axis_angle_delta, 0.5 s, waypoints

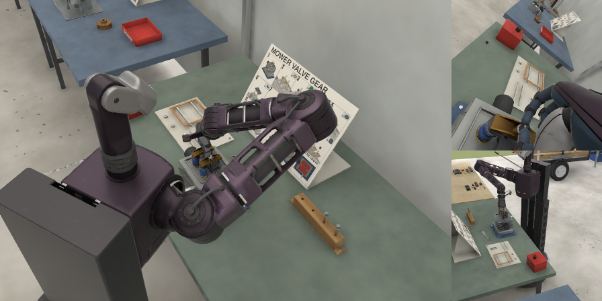R 399 28 186, -1 -1 -100, 71 71 -1, 1, tips 14 28 89, 18 47 91, 6 38 53, -8 35 47, -18 35 43. Base. Camera -376 -467 1080, 62 34 -70, 49 -87 1

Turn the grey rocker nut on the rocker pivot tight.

position: -0.2 -0.2 0.1; rotation: 0.00 -0.01 -1.00 61.2; gripper: 0.1; thumb: 0.3 0.7 -0.2; index: 0.0 -0.8 -0.6; middle: 0.0 0.0 0.0; ring: 0.0 0.0 0.0; little: 0.1 -0.1 0.1
base: 0.0 0.0 0.0
